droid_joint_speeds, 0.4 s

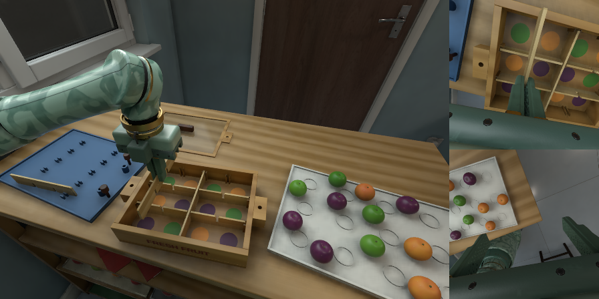R joints 136 52 -99 76 -131 143 149, 542 -384 303, 0 0 -100, 0 -100 0, 110. L joints 76 66 -53 127 138 -134 -59, 420 302 109, 0 0 -100, 26 -97 0, 3. Torso joints 215. Base. Head 26 41. Camera 197 37 456, 68 33 -66, 44 -90 0

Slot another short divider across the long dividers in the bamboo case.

[0.00, 0.00, 0.00, 0.00, 0.00, 0.00, 0.00, 0.00, -0.07, -0.05, 0.00, 0.04, -0.11, 0.06, 0.01, 1.00, 0.000, 0.000, 0.000, 0.000, 0.00, 0.00]
